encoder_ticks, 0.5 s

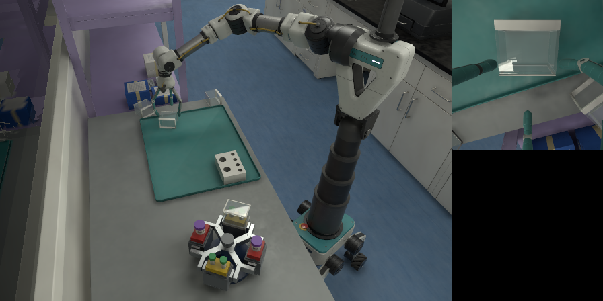R joints 53 85 -80 69 97 -64 56, 355 -781 49, 0 0 -100, 28 -96 0, 105, tips 0 -58 199, 51 30 199, -51 29 199. Torso joints 444. Base. Camera 1093 471 1054, -50 -56 -66, -75 66 1
2655,3012,1138,2830,3152,1323,2681,105,0,-58,199,51,30,199,-51,29,199,444,0,0,2048

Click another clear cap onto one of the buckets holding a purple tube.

2653,2999,1120,2814,3159,1343,2675,96,0,-52,199,46,27,199,-45,26,199,445,0,0,2048
